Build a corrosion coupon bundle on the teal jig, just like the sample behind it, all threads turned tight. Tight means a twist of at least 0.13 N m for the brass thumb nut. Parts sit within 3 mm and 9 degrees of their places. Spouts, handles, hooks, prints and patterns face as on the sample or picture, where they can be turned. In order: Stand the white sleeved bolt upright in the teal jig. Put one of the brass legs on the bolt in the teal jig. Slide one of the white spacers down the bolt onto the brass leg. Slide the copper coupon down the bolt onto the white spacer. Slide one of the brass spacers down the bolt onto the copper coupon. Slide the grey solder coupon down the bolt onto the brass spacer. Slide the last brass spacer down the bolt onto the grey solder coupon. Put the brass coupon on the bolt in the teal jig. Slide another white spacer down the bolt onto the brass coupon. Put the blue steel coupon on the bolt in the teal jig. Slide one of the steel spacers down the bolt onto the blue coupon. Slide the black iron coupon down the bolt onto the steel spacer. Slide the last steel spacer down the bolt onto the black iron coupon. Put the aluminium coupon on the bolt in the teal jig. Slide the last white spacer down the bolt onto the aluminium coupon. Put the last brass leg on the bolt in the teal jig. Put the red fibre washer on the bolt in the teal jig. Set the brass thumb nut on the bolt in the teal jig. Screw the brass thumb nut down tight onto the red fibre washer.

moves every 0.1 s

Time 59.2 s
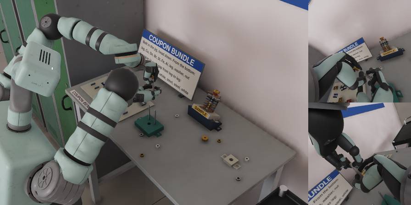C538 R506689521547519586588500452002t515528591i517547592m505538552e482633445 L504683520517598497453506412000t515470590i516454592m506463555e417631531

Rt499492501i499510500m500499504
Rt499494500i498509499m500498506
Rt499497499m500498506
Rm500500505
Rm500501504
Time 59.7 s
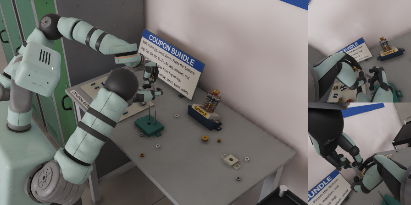C538 R506689521547519586588500452012t514522590i515557591m505536559e482633445 L504683520517598497453506412000t515470590i516454592m506463555e417631531

Ri499500500m500501503
hold
Rm500500501
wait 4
R498498499
hold
hold
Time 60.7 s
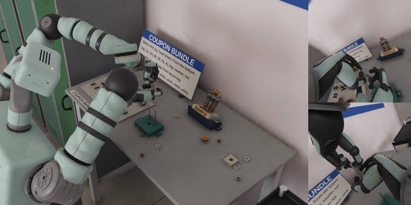C538 R506689521547519586588500452012t514522590i514557591m505537562e482633445 L504683520517598497453506412000t515470590i516454592m506463555e417631531

hold
L502496506
L506494512
L508494515
R500498498499500500500 L508494515
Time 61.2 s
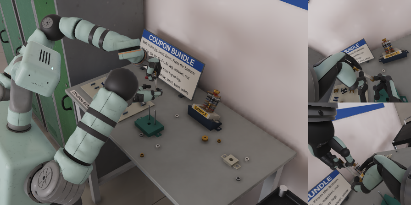C538 R506689521547519586588500452012t514522590i514557591m505537562e482633445 L507681525517598497453505412000t515470590i516455592m506463555e418632532

R505499492495498502500 L507494514
R509501484492496504500 L506494512
R513503477489495506500 L503496506
R516503474486494507500
R516503474485493507500 L499498499
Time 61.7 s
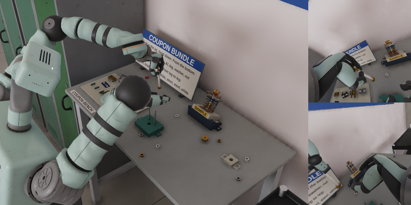C538 R512692511537540584592500460012t514522590i514557591m505537562e490630432 L510680530517598497452506412000t515470590i516455592m506463555e418634532

R515504476485492506500
R515505479486491505500
R514505482488490504500
R512506485489488503500
R511506487489486503500e515511470
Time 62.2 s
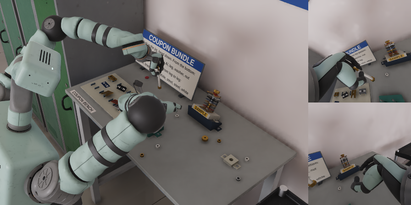C538 R520696500517562577598500479012t514522590i514557591m505537562e499631412 L510679530518598497452506412000t515470590i516455592m506463555e418634532

R510505489490486502500e516515471
R510505491491486501500
R510506493492485500500
R509506494492484500500e509513482 L499497500
R508506494492484500500e509515484 L497489498502502499500
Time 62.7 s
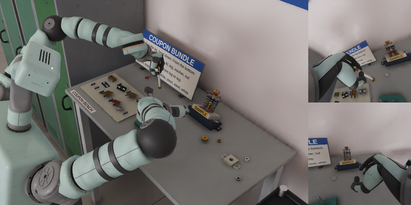C538 R525701496495574567600500508012t514522590i514557591m505537562e505638398 L510679530518598497452506412000t515470590i516455592m506463555e418633532

R508506495493484499500e506511488 L494483495505505498500
R507506495493484498500e505510492 L485493489507508497500
R507506495493484498500e506510494 L476508482508510496500
R507507496493484498500e504507498 L472523479508509496500
R507506496493484497500e503505500 L472532478508508496500
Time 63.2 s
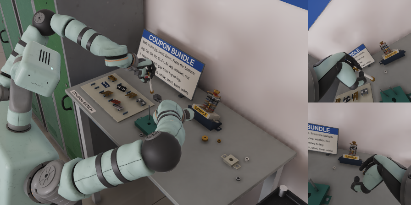C538 R529706493479583552593500538012t514522590i514557591m505537562e508642392 L500683521525597508440522423000t515470590i516455592m506463555e411629535

R507507496493484497500e505508501 L472537477507508496500
R507506497494484497500e506510501 L473537478507509496500
R506506496495486496500e507513501 L478540481508509496500
R504504497496488496500 L486541485508509495500
R502501498497493498500 L499536494507509494500
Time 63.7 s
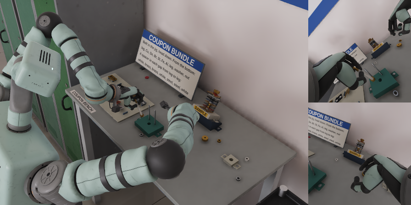C538 R533709491473589537580500560012t514522590i514557591m505537562e510647391 L490705512536592517431539438000t515470590i516455592m506463555e414631534

L511528503506508495500
L514519507504506496500
L511510507502504497500
L505503504
L501499501
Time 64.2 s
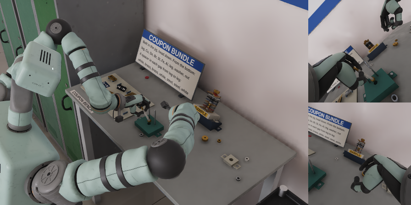C538 R533709491472589536580500560012t514522590i514557591m505537562e510647391 L496713514542589519429545446000t515470590i516455592m506463555e420638535

hold
hold
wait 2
R498499501 L498498501
hold
R498499500
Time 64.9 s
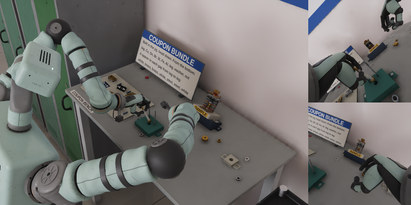C538 R533710491472589536580500560012t514522590i514557591m505537562e510647392 L496713515542589519429545446000t515470590i516455592m506463555e420638535

hold
hold
L501498502497499505500
L503499504494497510500
L504499504493497511500
L504499504493497511500
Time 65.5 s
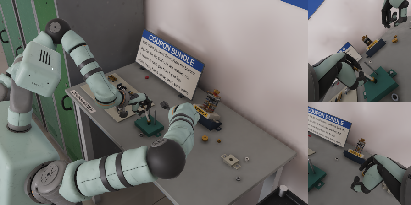C538 R533710491472589536580500560012t514522590i514557591m505537562e510647391 L498713516531594514426533441000t515470590i516455592m506463555e419638537

L504499503492497511500
L504498503492498511500
L504499504492498511500
L504499504492497511500
L503500503494498508500
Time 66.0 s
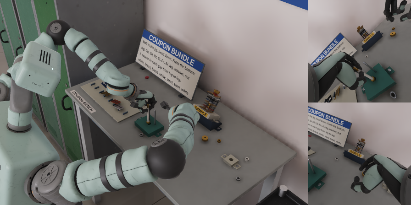C538 R533710491473589536580500560012t514522590i514557591m505537562e510647391 L500714517510600500425507434000t515470590i516455592m506463555e420641538

L501501501497499504500
L499501500499500502500
L499499500
hold
hold
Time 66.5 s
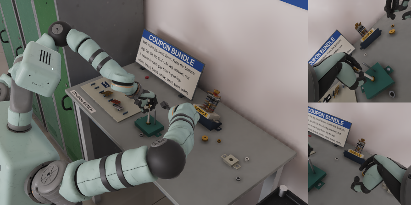C538 R533710491473589536580500560012t514522590i514557591m505537562e510647391 L500714517505600497425502433000t515470590i516455592m506463555e421642538

L498499500501500498500
L498499500502500497500
L498499500502499496500
L498499500502500496500
L499499500502500498500
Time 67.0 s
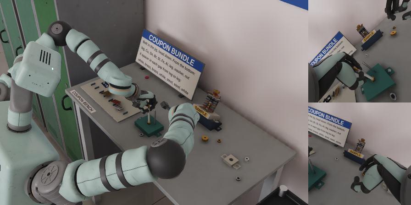C538 R533710491472589536580500560012t514522590i514557591m505537562e510647391 L500715518511599501426508433000t515470590i516455592m506463555e420641538

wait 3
L498498500
hold
L498499500
L498500500
hold
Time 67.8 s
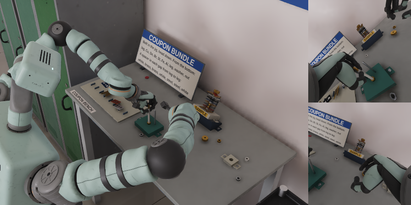C538 R533710491472589536580500560012t514522590i514557591m505537562e510647391 L500715518511599501426509433000t515470590i516455592m506463555e421641538

hold
hold
L499500500
L499501500
L499502500
L499502500
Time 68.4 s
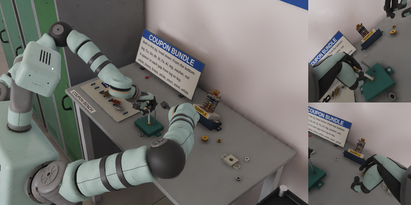C538 R533710491472589536580500560012t514522590i514557591m505537562e510647391 L501717518511599501426509433000t515470590i516455592m506463555e421642538

Lt502496499i501505497m500499500
L498499500
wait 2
Lt501497499i500503498
Lt500499500i500501500
Lt500501500i500499500
